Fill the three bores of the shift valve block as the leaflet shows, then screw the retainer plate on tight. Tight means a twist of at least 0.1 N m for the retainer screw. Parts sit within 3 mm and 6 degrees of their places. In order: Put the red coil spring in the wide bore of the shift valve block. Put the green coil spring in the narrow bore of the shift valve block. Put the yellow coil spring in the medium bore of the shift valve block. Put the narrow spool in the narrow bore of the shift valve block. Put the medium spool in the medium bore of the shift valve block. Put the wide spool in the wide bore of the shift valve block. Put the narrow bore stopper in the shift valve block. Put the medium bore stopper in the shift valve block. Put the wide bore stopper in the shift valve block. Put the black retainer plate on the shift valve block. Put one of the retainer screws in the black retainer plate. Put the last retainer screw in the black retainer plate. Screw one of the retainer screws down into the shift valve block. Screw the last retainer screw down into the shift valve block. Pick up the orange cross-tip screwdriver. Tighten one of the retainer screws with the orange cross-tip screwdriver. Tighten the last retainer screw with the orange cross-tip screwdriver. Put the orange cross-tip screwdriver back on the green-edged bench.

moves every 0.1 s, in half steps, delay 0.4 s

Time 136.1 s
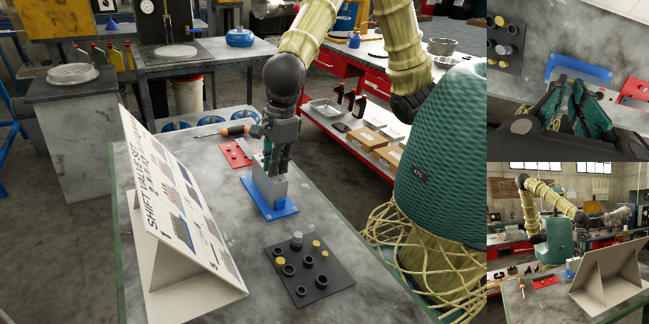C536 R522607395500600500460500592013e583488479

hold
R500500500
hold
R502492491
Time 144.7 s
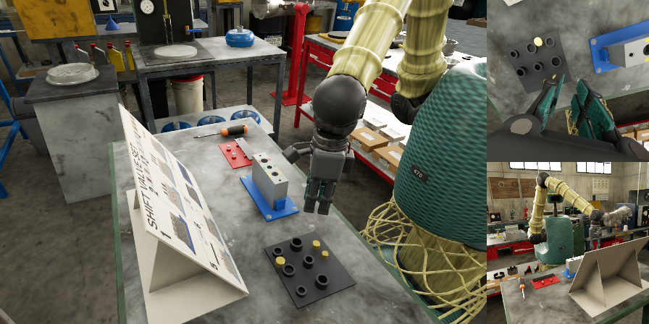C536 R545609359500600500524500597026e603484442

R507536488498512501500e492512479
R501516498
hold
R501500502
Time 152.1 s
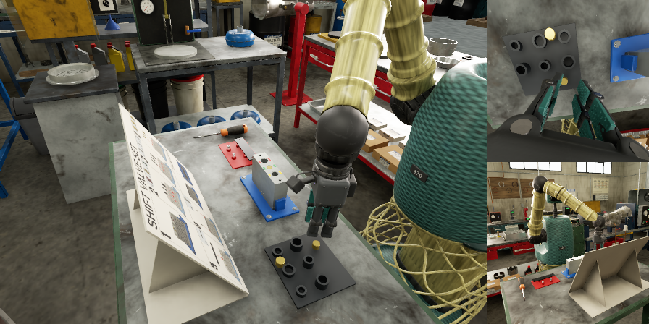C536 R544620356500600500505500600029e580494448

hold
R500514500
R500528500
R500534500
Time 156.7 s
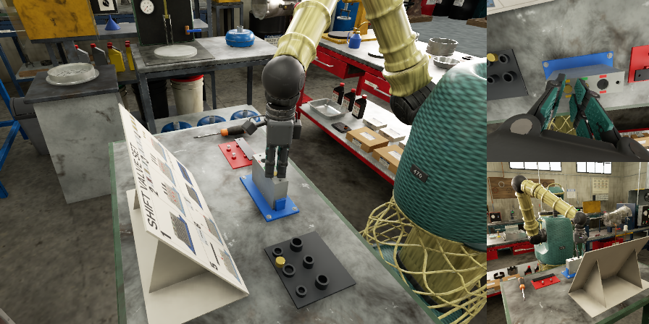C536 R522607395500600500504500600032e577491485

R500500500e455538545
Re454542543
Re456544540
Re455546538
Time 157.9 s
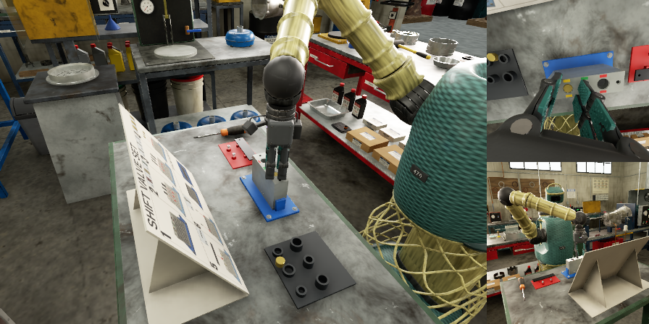C536 R522607395500600500504500600032e554515506

R496498424503526516500e517462409
R496518407504530520500e518466382
R496530401504532522500e519470367
R497534403506534521500e523478360
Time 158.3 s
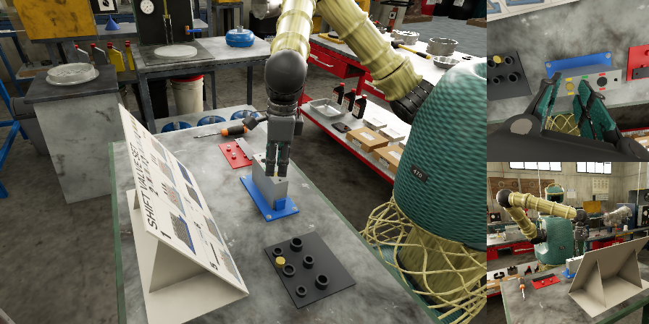C536 R522603391496600500509501600032e556511500

R496536407506532519500e527486357
R496542407508532519500e529498356
R495544412508532521500e529508356
R496548424508528519500
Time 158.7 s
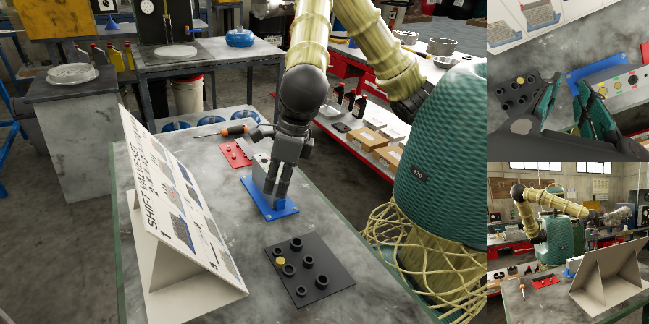C536 R521606371483598506531500595032e560505473

R499544446506522513500
R500534471505514509500
R499516488502506506500
hold
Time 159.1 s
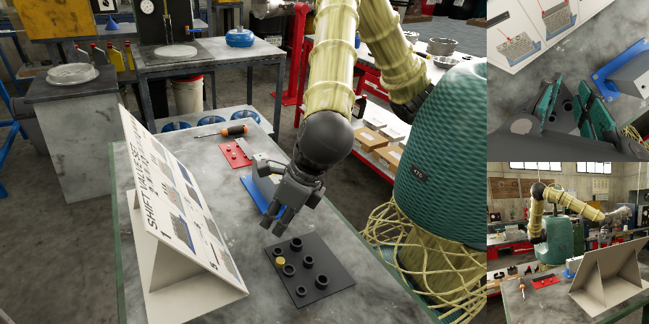C536 R520615352473595517553500585032e566507443

hold
hold
R500514500
R502526499
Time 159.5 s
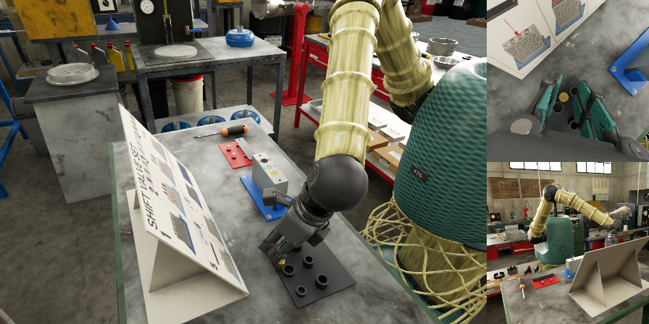C536 R520621346470593522560500580032e568509434

R502530499e490514493
R500524500
hold
R500504500
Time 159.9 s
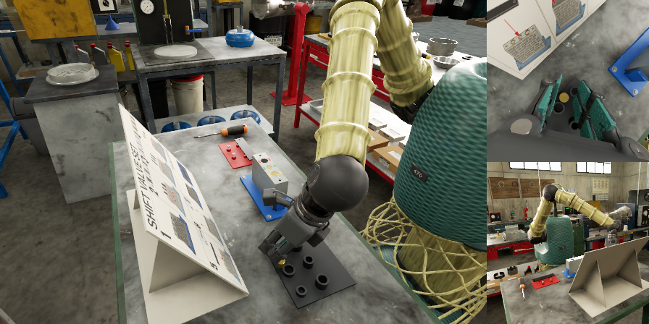C536 R520623347470593522560501580032e568509433

hold
hold
R500498500500500500483
hold
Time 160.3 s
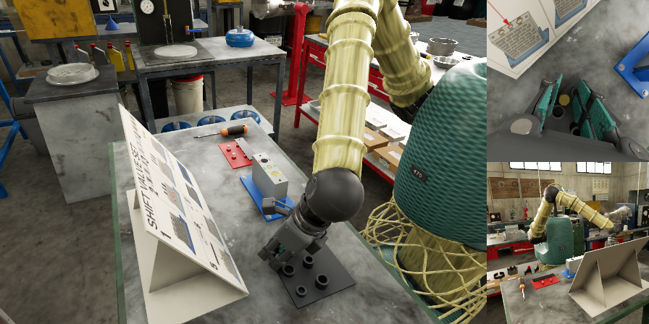C536 R520627347470593522560501580032e566511433

hold
hold
R500496500
R500474500500500500494
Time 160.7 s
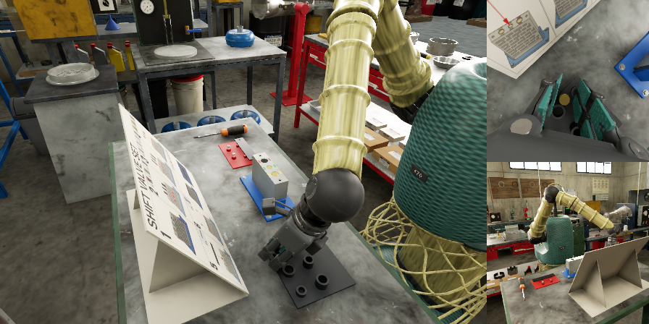C536 R520627346470593522560501580022e566511433

R500450506
R499428525e510470543
R498420549e510462564
R492428573e513460580
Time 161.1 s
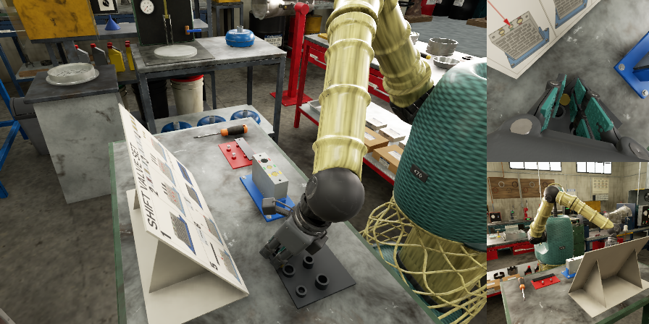C536 R520627346470593522560501580019e567510433

R492444588e513462586
R491456596502502499500e512466590
R490464601e511470593
R489472605e511476595
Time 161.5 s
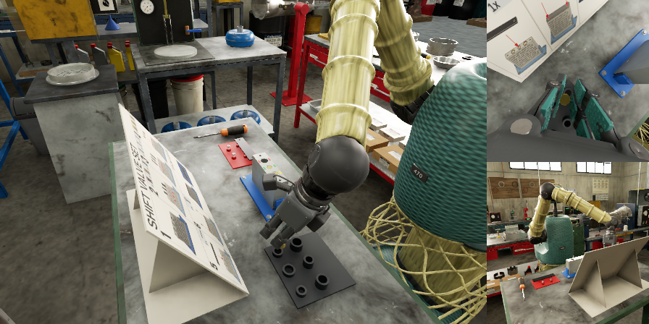C536 R519611354469593522560501580019e570502446

R490476607e513480594
R490480607e515484594
R491484605e514488592
R490492601e513492588
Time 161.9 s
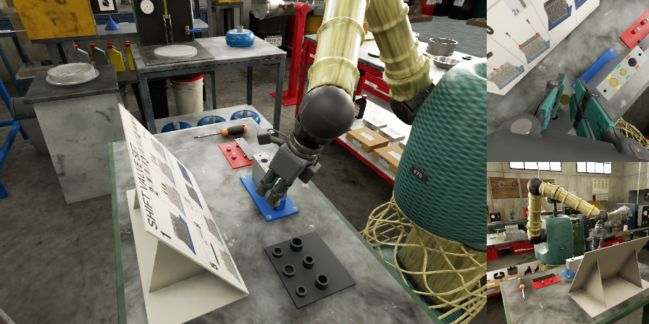C536 R517602375469593522560501580019e573495467

R490500593e510498578
R493514569
R496522543
R499518517
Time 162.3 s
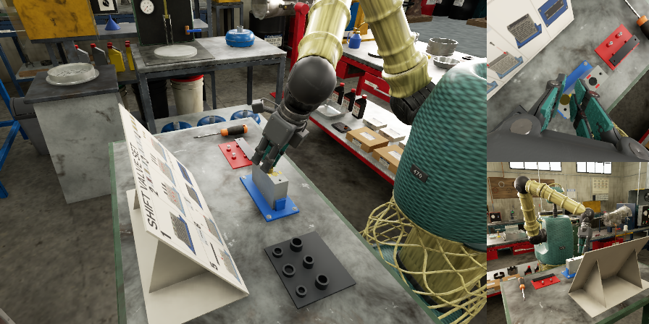C536 R515598398469593522560501580019e576493487

hold
hold
R502500499499500498500
hold
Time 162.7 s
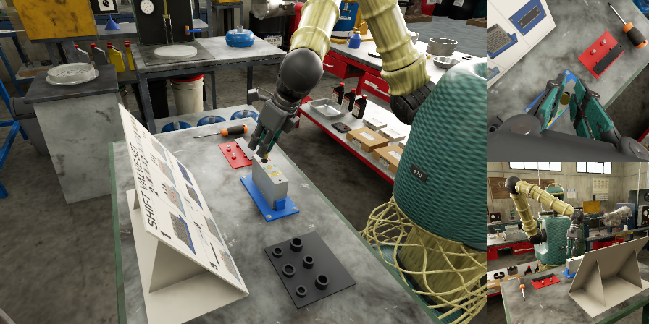C536 R514601411470593522560501580019e577493495

hold
R502502499
R502508499
R502512499
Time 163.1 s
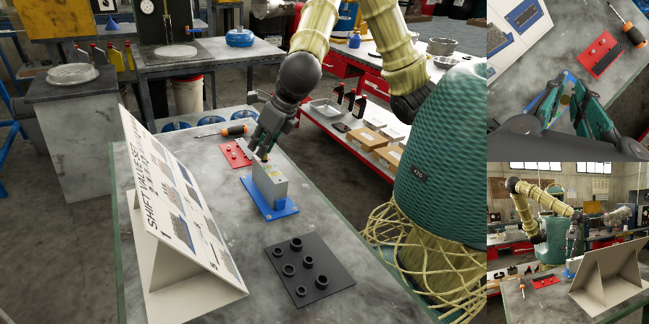C536 R514602411470593522560500580019e576493495

R500514500
R500510500
R500506500
hold
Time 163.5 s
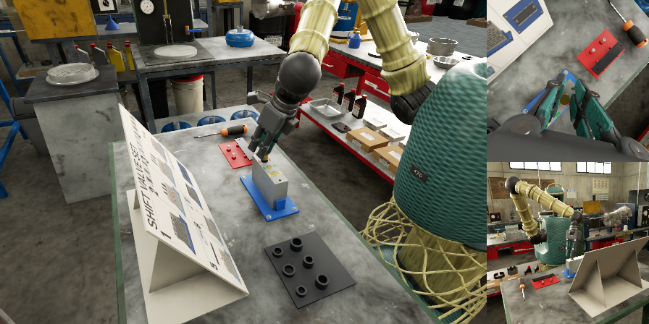C536 R514603411470593523560500580019e576493495

hold
hold
R500500500500500500525
hold
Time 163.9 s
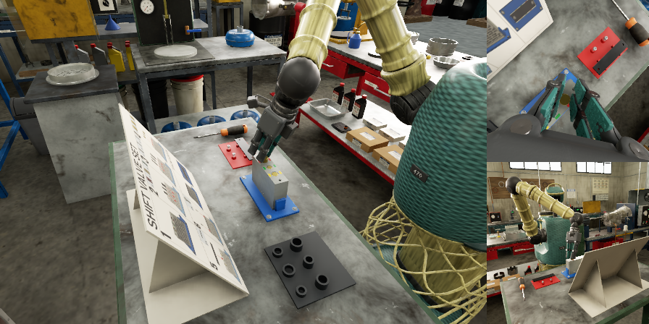C536 R514605411470593522560500580019e575494494

hold
hold
hold
hold
R501494498
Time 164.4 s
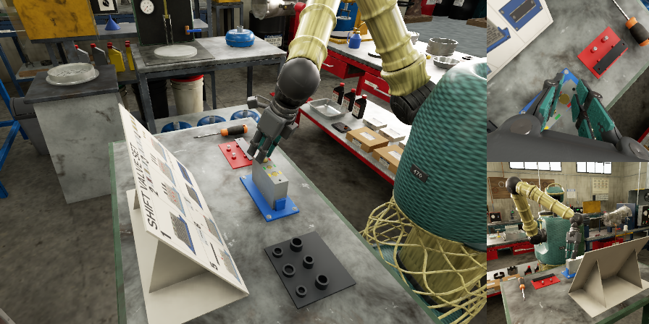C536 R514605411470593522560500580043e575494494

R501484498e504498505
R498476509499504498500e503500518
R495474526496510495500e504504536
R491486548491518492500e500510556
R486508573488524487500e493522575
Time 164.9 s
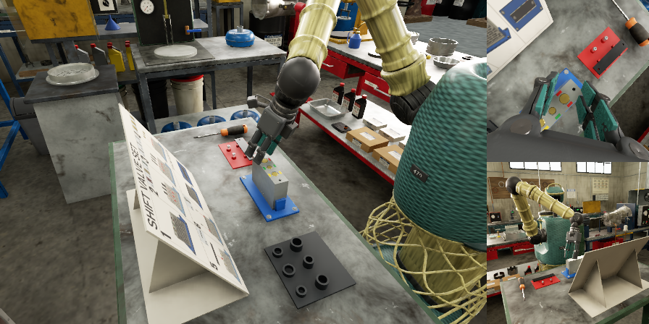C536 R514604411470593522560500580044e576493494

R480528587485526486500e487530585
R478540590485528486500e487538589
R480544589483528486500e489542589
R482546589484528488500e493544590
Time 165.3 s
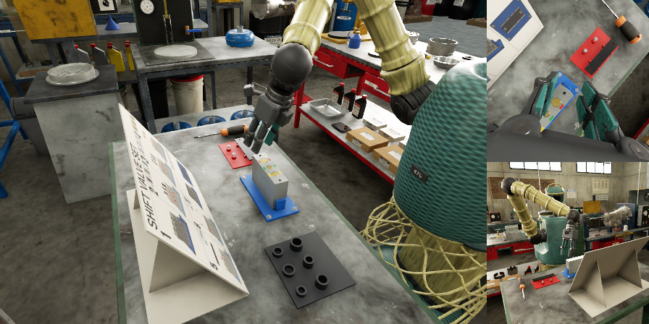C536 R512601421479596520570500572044e576496506

R483548584485528490500e496546585
R485552575485526490500e496546578
R488548558485522492500e498542563
R490540538488518495500e496532543
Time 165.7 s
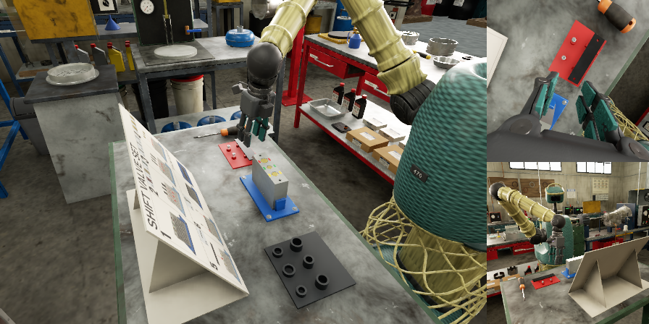C536 R507611441492599511583500556044e573505526

R495528520495512497500e497520524
R500512506e498508509
hold
R499498498500500500500
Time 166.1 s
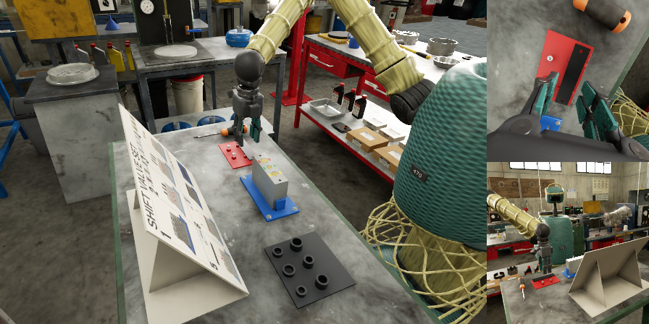C536 R504621454499600501591500541044e572514540

hold
R500506500
R502518501
R502526501
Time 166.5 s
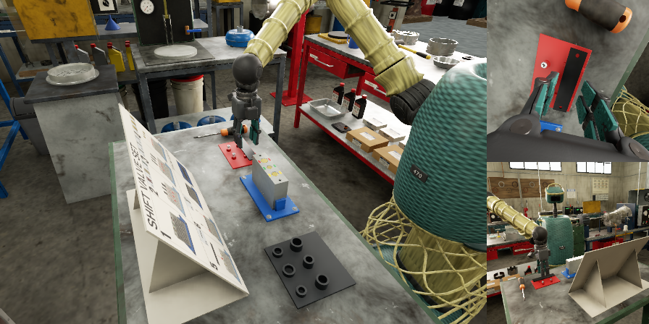C536 R504623455500600500592500539044e572515541

R500526500
R500518500
hold
R502500499
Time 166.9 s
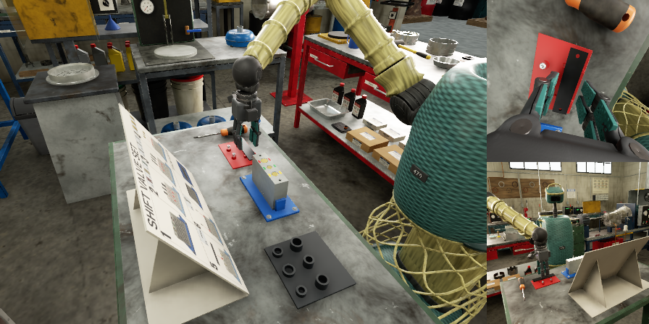C536 R504626455500600500592500539044e571515540

hold
hold
R499500498500500500481
hold
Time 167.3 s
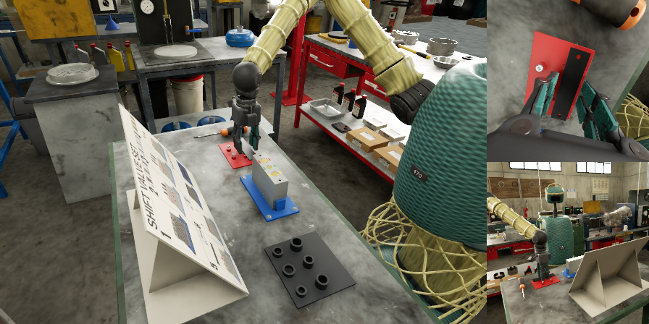C536 R504628455500600500592500539044e570516540

hold
hold
R502486499
R501462498e513492509
R505436488500500500490e520484505
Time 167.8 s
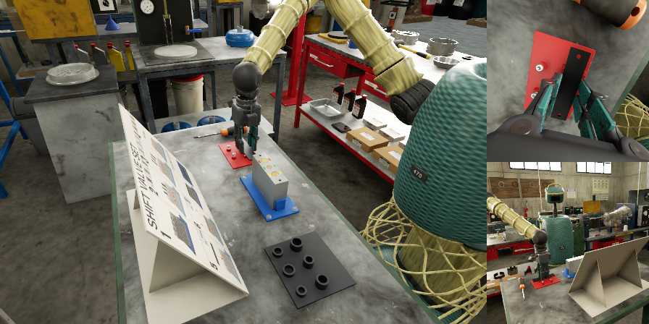C536 R504629455500600500592500539032e570516540

R509418472e522474491
R513418450e517468474
R519428430e508464456
R523446416e500464442
